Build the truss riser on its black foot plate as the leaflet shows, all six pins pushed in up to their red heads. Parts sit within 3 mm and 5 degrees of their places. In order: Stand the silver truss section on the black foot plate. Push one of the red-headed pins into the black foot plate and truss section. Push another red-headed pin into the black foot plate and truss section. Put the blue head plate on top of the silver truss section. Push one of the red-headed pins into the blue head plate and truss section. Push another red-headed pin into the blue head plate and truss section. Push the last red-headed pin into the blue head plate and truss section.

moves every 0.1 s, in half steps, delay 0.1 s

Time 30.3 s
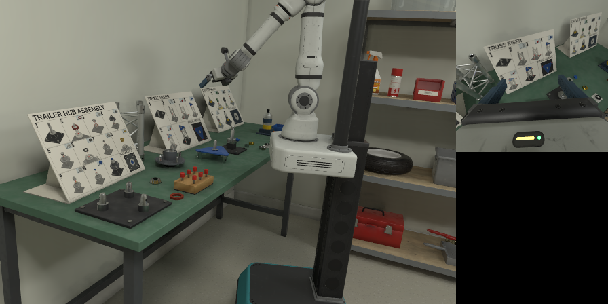C514 R487534678453552572580489560110e578436629

hold
R498500499
R487502497498496499500
R468506493495488495500
R443510487494480493500
R423514480492472492500
R405516472489464488500
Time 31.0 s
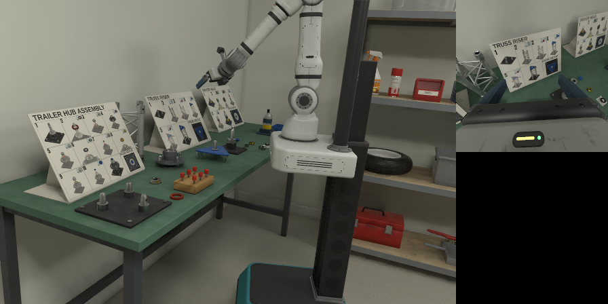C514 R481535676450555567575489565110e575436629

R392518469488458486500
R380518465488450486500
R375520458489442488500
R376518456489436488500
R382518455491432488500
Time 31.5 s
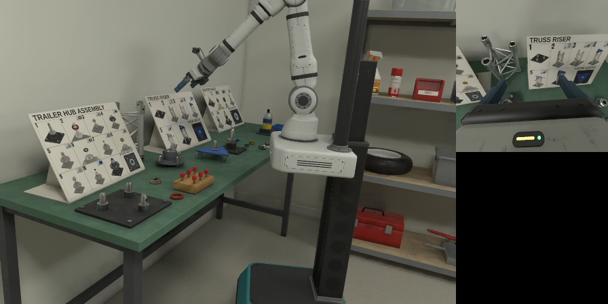C514 R453540668436567539543489590110e559439633

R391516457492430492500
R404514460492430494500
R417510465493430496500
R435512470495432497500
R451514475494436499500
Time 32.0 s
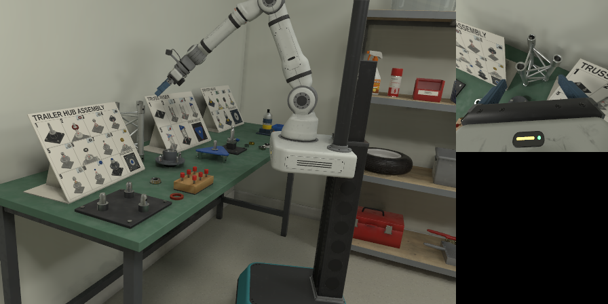C514 R427545657432573493484495599110e538446641

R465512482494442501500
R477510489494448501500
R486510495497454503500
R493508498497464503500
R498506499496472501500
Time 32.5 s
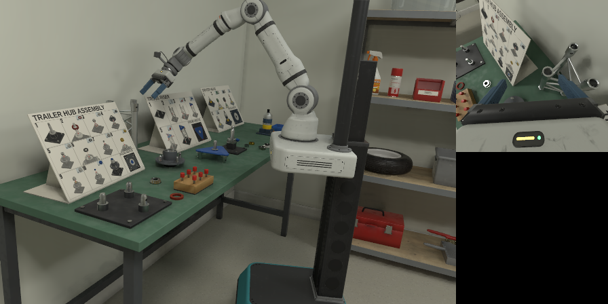C514 R418548653446572457437499577110e523457651

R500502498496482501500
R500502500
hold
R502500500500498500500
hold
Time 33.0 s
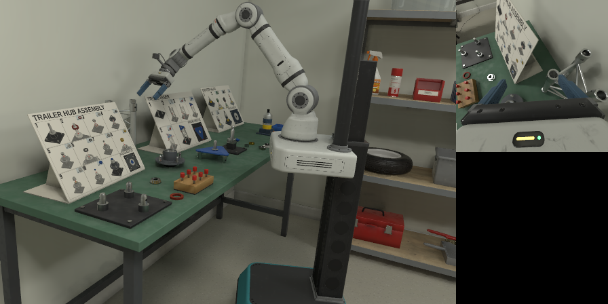C514 R418549653450571450429500570110e521459652

R500500500500500500500
R492500508500502500460
R474502521500502500460
R454512532500500500460
R444526530500500500460
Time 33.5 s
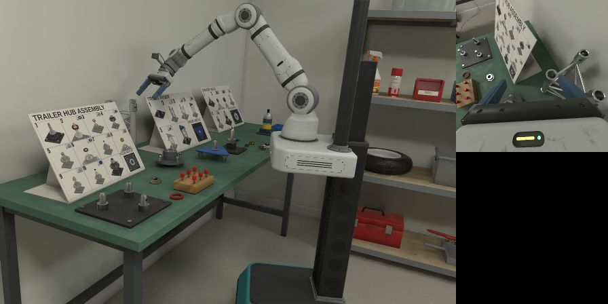C514 R415549655450571450429500570102e517463655

R445538518500500500465
R453546503
R466548494
R477544491500502502500
R487536489
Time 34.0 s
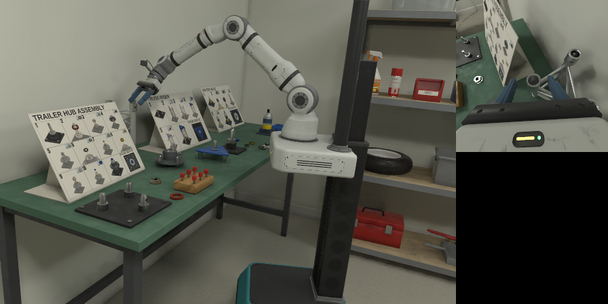C514 R403560658451571450429500570062e507474657

R491534490
R492528492
hold
R500502498
R502498500
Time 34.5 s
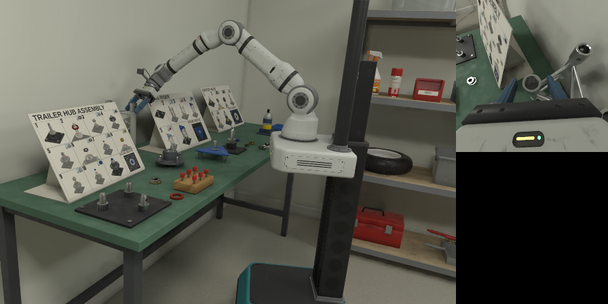C514 R401567656450571450429500571062e505477657

R502500500500500500460
R500500500500500500460
R500500500500500500460
R500498500500500500460
R500500500500500500460
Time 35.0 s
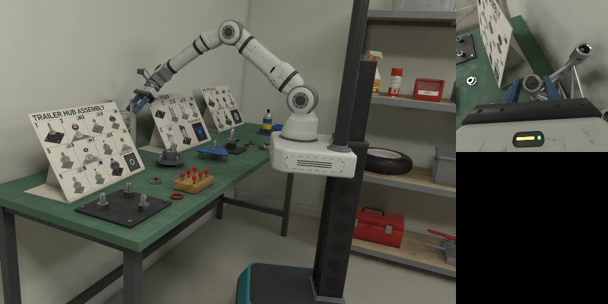C514 R401566656450571450429500571038e505477657

R500500500500500500466
hold
hold
R500490500
R502472500
R500452500
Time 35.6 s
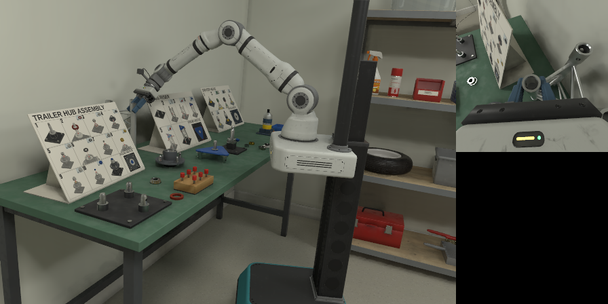C514 R401566656451571450429501571032e505476657

R500442500
R502450501
R500472502
R500488502
hold
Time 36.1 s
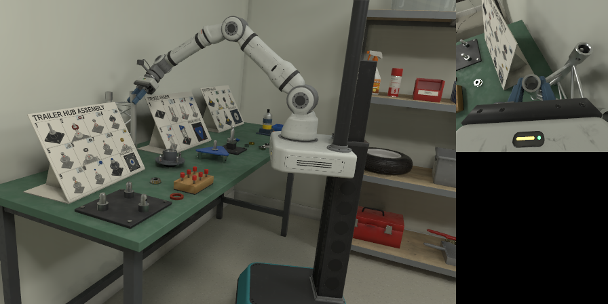C514 R401557656451571450429501571032e508473656

hold
R502494500503500503500
R504494499
R518480491
R537464481
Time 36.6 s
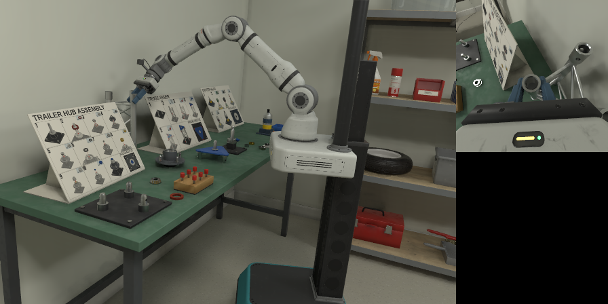C514 R401556656450571450429500571032e509471655

R558444469503498503500
R575436461503494503500
R583434459500492502500
R587436458500492502500
R586438454502490501500
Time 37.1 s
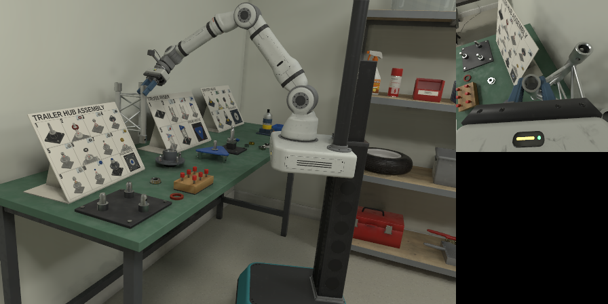C514 R415544648451571449427500569032e521458650

R589442450502490501500
R588446446500490502500
R587450444500490502500
R585456436501488504500
R584464430503488503500
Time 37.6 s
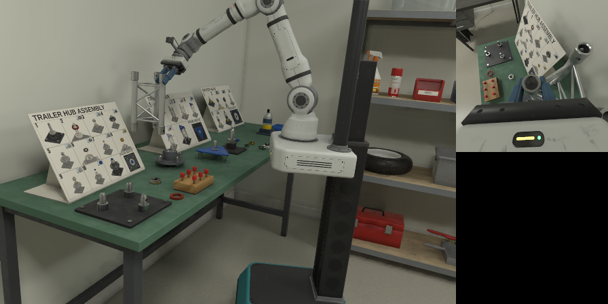C514 R437531635455571445423500563032e541445641

R580474421500488502500
R574482414500490502500
R564492406500490502500
R556502402502488501500
R545512398500488502500
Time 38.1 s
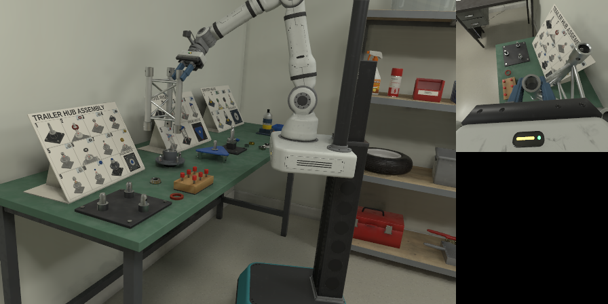C514 R457525615460571442417499556032e560438633

R537520398500490502500
R528528396500490502500
R524532395500490502500
R516538395500490502500
R510540399500492502500
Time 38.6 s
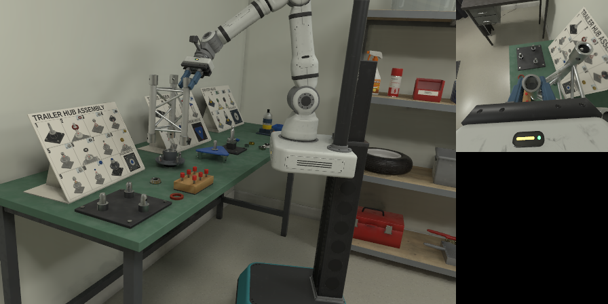C514 R466532588466571438412499548032e563438628

R506542400500492502500
R505544402500492502500
R504538415500494502500
R502530432
R501516463
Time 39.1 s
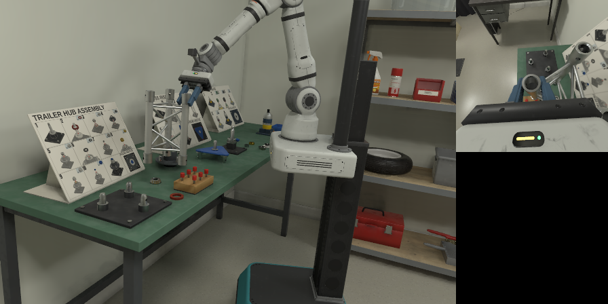C514 R468544562470571436409499542032e552441619

R499504488
R498496500
hold
hold
hold
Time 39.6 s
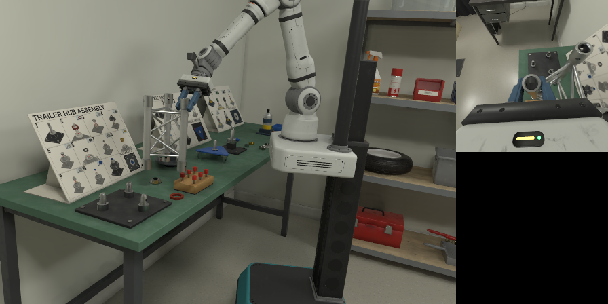C514 R468545559470571436409499542032e551441619

hold
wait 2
R489494482
R480494462
R468494438
R463496425
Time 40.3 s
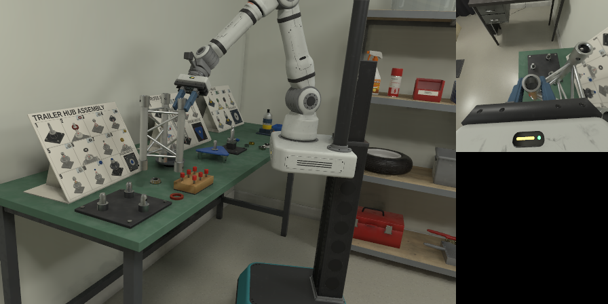C514 R465545553470571436409499542032e549442617

R459492417
R459494415500500502500
R458492413
R459494415
R462494419
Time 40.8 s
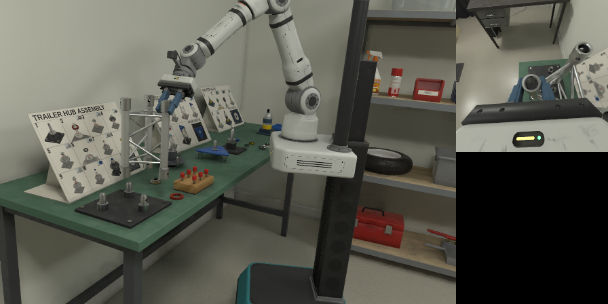C514 R454545530471571436409500541032e537449604

R466494426499502502500
R468496438
R473498449
R480504462500500502500
R487508472
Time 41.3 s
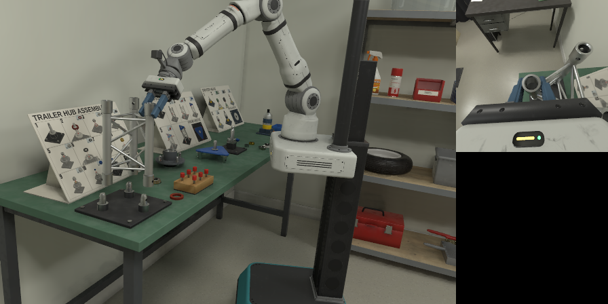C514 R446545515471571436409500542032e531455597

R492514485
R497516497
R500518502
R500518502
R500518502
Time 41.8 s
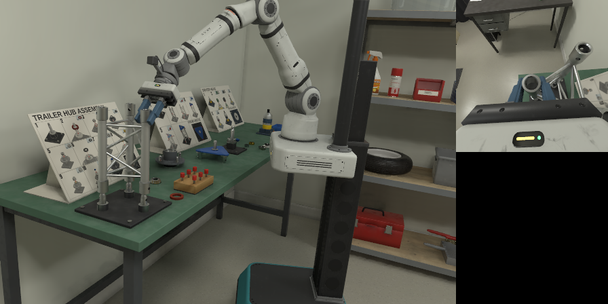C514 R445551512471571436409501542032e527459593

R500518502
R500520502
R502526501
R502530500
R502528501
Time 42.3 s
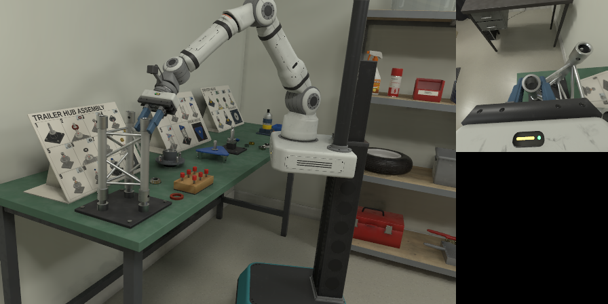C514 R445558512470571436409500542032e525461592

R502516501
hold
hold
R500504500502500500500
hold
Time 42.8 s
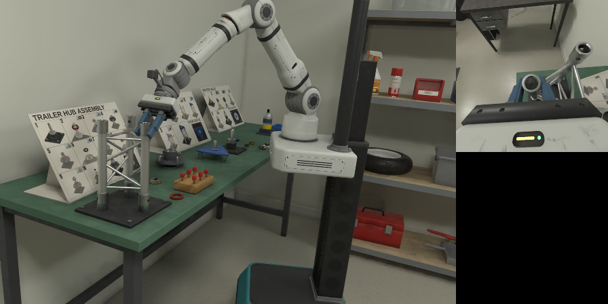C514 R445559512470570436409500542032e524462591

hold
R502506500500500498524
hold
hold
hold
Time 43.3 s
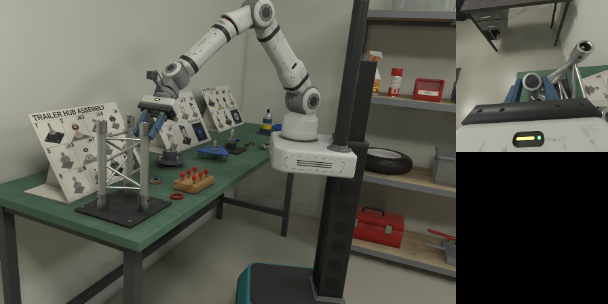C514 R445560512471571436409501542050e524462591

hold
hold
R500496502
R505478513
R512454524
R520432532
